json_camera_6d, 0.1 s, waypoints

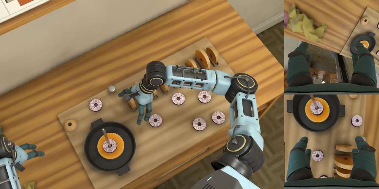R -33 46 1361, -36 53 77, -55 -79 28, 112, tips 19 -66 131, 19 66 131, -19 66 132, -19 -66 131. L -381 229 1120, 2 39 92, 62 -72 30, 112, tips 19 66 131, 19 -66 131, -19 -66 131, -19 66 131. Base. Camera 1408, -2 -39 -92
{"right": {"position": [-0.033, 0.046, 1.361], "rotation": [-0.753, 0.321, -0.574, -0.549, -0.787, 0.280], "gripper": 0.112, "thumb": [0.019, -0.066, 0.131], "index": [0.019, 0.066, 0.131], "middle": [-0.019, 0.066, 0.132], "ring": [-0.019, -0.066, 0.131]}, "left": {"position": [-0.381, 0.229, 1.120], "rotation": [-0.782, -0.568, 0.256, 0.623, -0.725, 0.295], "gripper": 0.112, "thumb": [0.019, 0.066, 0.131], "index": [0.019, -0.066, 0.131], "middle": [-0.019, -0.066, 0.131], "ring": [-0.019, 0.066, 0.131]}, "base": [0.000, 0.000, 0.000]}

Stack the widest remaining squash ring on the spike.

{"right": {"position": [-0.026, 0.019, 1.366], "rotation": [-0.827, 0.420, -0.374, -0.526, -0.813, 0.250], "gripper": 0.112, "thumb": [0.019, -0.066, 0.131], "index": [0.019, 0.066, 0.131], "middle": [-0.019, 0.065, 0.132], "ring": [-0.019, -0.066, 0.132]}, "left": {"position": [-0.381, 0.229, 1.120], "rotation": [-0.782, -0.569, 0.255, 0.623, -0.725, 0.294], "gripper": 0.112, "thumb": [0.019, 0.066, 0.131], "index": [0.019, -0.066, 0.131], "middle": [-0.019, -0.066, 0.131], "ring": [-0.019, 0.066, 0.131]}, "base": [0.000, 0.000, 0.001]}
